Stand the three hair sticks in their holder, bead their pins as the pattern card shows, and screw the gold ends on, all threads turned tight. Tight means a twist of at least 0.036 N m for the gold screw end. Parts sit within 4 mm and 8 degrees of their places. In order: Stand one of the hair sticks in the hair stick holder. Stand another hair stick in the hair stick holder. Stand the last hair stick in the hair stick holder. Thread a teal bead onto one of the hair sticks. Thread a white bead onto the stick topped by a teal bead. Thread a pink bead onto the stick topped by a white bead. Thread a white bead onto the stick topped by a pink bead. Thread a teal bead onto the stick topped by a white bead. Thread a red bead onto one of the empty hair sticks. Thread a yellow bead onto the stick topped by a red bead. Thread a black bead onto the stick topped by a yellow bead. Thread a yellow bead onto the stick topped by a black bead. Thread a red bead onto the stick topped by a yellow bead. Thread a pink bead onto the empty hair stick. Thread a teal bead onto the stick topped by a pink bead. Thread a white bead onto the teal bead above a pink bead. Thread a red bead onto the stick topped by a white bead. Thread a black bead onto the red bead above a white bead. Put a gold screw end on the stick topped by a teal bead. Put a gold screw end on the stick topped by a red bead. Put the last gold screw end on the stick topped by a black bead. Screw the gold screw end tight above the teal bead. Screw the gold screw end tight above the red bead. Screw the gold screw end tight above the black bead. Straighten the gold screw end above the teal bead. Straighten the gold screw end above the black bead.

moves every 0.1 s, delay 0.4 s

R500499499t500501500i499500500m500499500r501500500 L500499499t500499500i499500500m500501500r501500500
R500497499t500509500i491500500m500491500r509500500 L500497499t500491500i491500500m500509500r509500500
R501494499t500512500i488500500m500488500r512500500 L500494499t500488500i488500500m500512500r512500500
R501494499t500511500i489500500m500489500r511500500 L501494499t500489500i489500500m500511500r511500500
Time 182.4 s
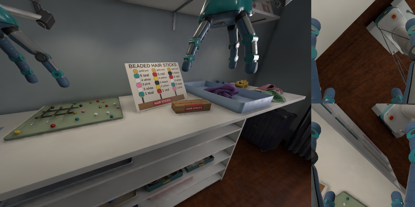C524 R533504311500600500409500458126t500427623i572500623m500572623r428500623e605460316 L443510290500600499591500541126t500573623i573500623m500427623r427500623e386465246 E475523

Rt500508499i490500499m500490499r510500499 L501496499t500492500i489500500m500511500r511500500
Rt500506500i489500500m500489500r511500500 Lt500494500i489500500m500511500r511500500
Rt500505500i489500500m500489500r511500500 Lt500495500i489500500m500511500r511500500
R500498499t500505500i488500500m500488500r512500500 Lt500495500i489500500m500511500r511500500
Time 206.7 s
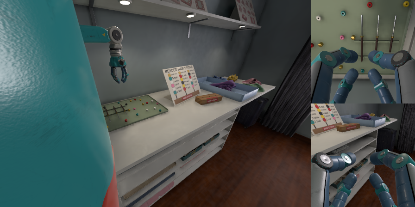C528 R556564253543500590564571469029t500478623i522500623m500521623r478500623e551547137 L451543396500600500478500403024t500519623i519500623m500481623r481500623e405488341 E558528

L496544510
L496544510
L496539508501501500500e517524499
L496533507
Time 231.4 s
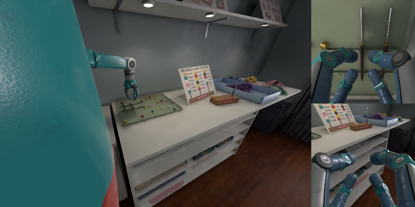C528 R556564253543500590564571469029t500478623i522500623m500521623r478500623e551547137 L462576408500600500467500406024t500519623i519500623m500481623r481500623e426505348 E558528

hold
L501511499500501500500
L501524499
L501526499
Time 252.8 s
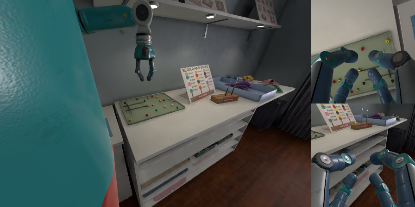C528 R556564253543500590564571469029t500478623i522500623m500521623r478500623e551547137 L489528365500600500442500419024t500519624i518500623m500481623r482500624e420482351 E558528

L458515528500488501500
L458516527500488501500
L458516527500488500500
L458516527500488500500
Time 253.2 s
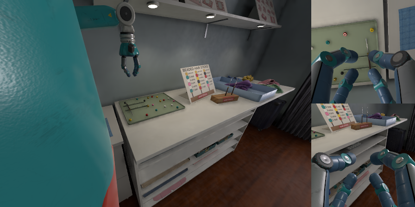C528 R556564253543500590564571469029t500478623i522500623m500521623r478500623e551547137 L470528378501600500458500409024t500519624i518500623m500481623r482500624e408481344 E558528

L458517527500488501500
L462515525501489501500
L468512521501491500500
L480507513500494500500
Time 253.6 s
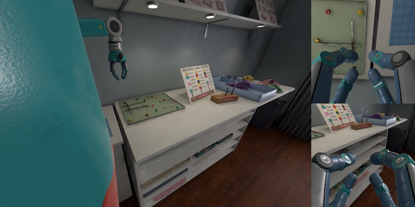C528 R556564253543500590564571469029t500478623i522500623m500521623r478500623e551547137 L452535389501600499476500403024t500519624i518500623m500481623r482500624e402486339 E558528

hold
hold
hold
B499500499
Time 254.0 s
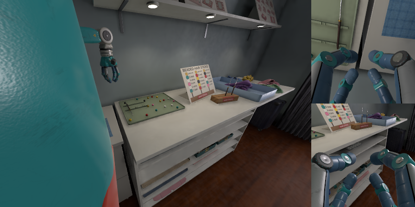C528 R556564253543500590564571469029t500478623i522500623m500521623r478500623e551547137 L437542399500600500490500400024t500519624i518500623m500481623r482500624e400488337 E558528

B494500489
B484500472
L499498499 B474501454
B468500443
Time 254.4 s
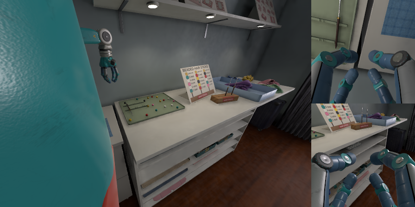C528 R556564253543500590564571469029t500478623i522500623m500521623r478500623e551547137 L437542400500600499491499400024t500519624i518500623m500481623r482500624e401488338 E558528

R499498498 L500499499 B468499441
B472499442
R502500500 B480499455
B491499475
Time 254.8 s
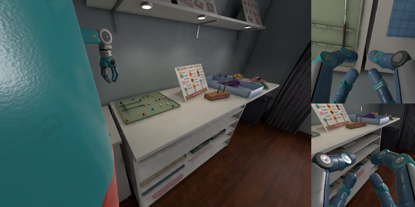C528 R556564253543500590564571469029t500478623i522500623m500521623r478500623e554547139 L437542400500600500491500400024t500519624i518500623m500481623r482500624e400488337 E558528

R500499502 L499500501
L500499501
R501499501
hold
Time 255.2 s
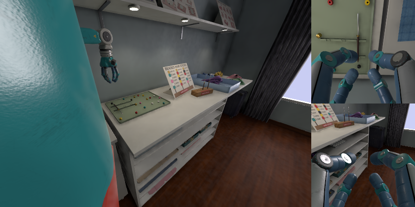C528 R556564253543500590564570469029t500478623i522500623m500521623r478500623e553547138 L437542400500600500491500400024t500519624i518500623m500481623r482500624e401488338 E558528

hold
hold
L501501501
L498513503
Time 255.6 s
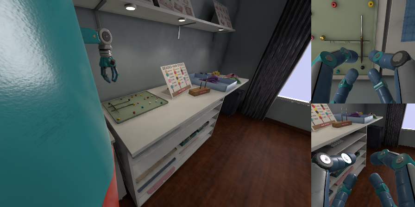C528 R556564253543500590564571469029t500478623i522500623m500521623r478500623e551546137 L436542400500600500491500400024t500519624i518500623m500481623r482500624e400488337 E558528

L496526505
L496536507
L496541509
L495544509
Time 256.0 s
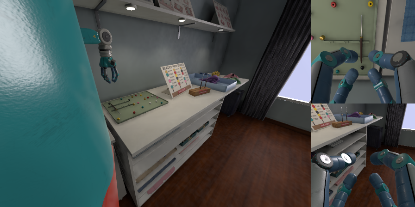C528 R556564253543500590564571469029t500478623i522500623m500521623r478500623e551547137 L436543400500600500491500400024t500519624i518500623m500481623r482500624e400488338 E558528

L495544509501501500500e515526502
L495543509e517526502
L495542508e520524504
L495538507e520520505
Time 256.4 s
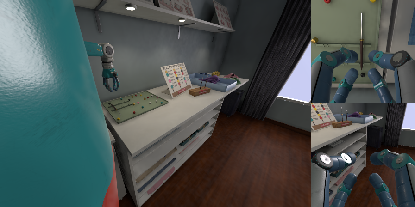C528 R556564253543500590564571469029t500478623i522500623m500521623r478500623e551547137 L435559403500600499491499400024t500519624i518500623m500481623r482500624e404494339 E558528

L496532506e520517504
L498518504e513510503
hold
hold
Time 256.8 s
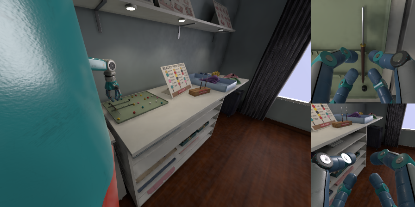C528 R556564253543500590564571469029t500478623i522500623m500521623r478500623e551547137 L433578407500600499490499400024t500519624i518500623m500481623r482500624e411505340 E558528

hold
hold
hold
L499499500
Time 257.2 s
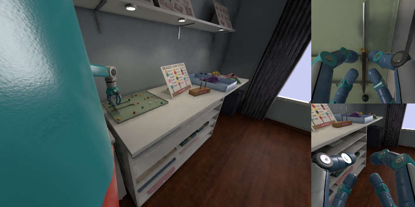C528 R556564253543500590564571469029t500478623i522500623m500521623r478500623e551546137 L432585408500600500490500400024t500519624i518500623m500481623r482500624e417509341 E558528

hold
hold
hold
L500512498500501500500
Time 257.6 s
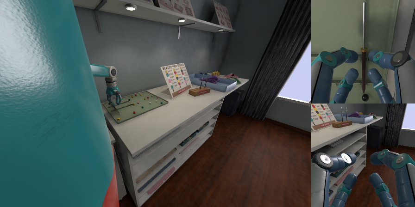C528 R556564253543500590564571469029t500478623i522500623m500521623r478500623e551547137 L432585408500600500490500400024t500519624i518500623m500481623r482500624e417509341 E558528

L501524497
L501526498
L501520500
L500511500
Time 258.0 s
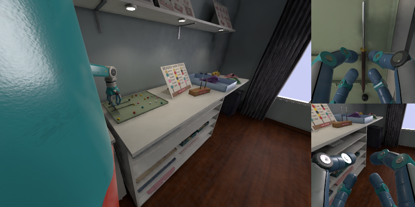C528 R556564253543500590564571469029t500478623i522500623m500521623r478500623e551547137 L432585408500600500490500401024t500519624i518500623m500481623r482500624e417509341 E558528

Le502498502
hold
hold
Lt500495500i497500501m500504500r505500500
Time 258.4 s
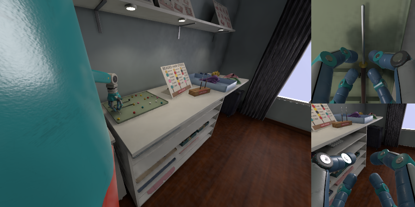C528 R556564253543500590564571469029t500478623i522500623m500521623r478500623e551547137 L432596408500600500489500401024t500519624i518500623m500481623r482500624e423514342 E558528

Lt500494500i496500501m500505500r506500500
Lt500494500i495500500m500505500r506500500
Lt500494499i494500499m500506499r506500499
Lt500494499i494500499m500506499r506500499
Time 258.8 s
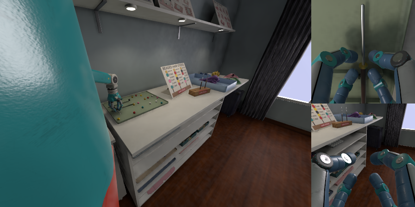C528 R556564253543500590564571469029t500478623i522500623m500521623r478500623e551547137 L432596408500600500489500401024t500519624i518500623m500482623r482500624e423513342 E558528

Lt500494500i495500500m500501500r501500500
Lt500495500i495500500r501500499
Lt500499500i498500500m500502499r503500499
Lt500495497i492500496m500511495r511500495
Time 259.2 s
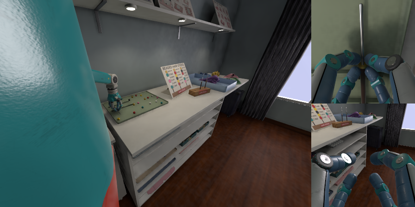C528 R556564253543500590564571469029t500478623i522500623m500521623r478500623e551547137 L432596408500600500489500401011t500511623i513500623m500487623r488500624e423513342 E558528

Lt500490493i486500491m500519490r517500491
Lt500486490i482500487m500522486r521500487
L500497499t500488492i484500489m500519489
L500494499m500518489
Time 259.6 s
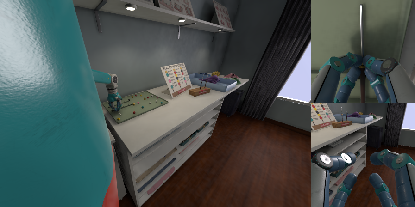C528 R556564253543500590564571469029t500478623i522500623m500521623r478500623e551547137 L432596408500600500489500401009t500508624i510500624m500486624r488500624e423513342 E558528

L500481500r519500488
L500467500
L500456500500502500500
L500451500500505500500
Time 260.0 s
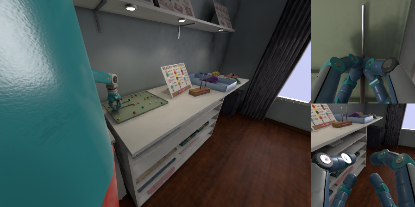C528 R556564253543500590564571469029t500478623i522500623m500521623r478500623e551547137 L432596407500600500489500401002t500506622i507500622m500490623r490500623e422513342 E558528

L502448499500507500500e481474501
L506448497499507500500
L518457493499508500500
L531466489500508500500
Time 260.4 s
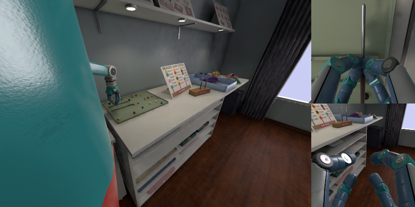C528 R556564253543500590564571469029t500478623i522500623m500521623r478500623e551547137 L432581408500600500487500401002t500506622i507500622m500490623r490500623e415506341 E558528

L541477485500507500500
L547485483500507500500
L549489483500507499500t500492495i488500493m499516491r516500491
L548491483499507499500t500494497i491499495m499513493r514499493e515506508
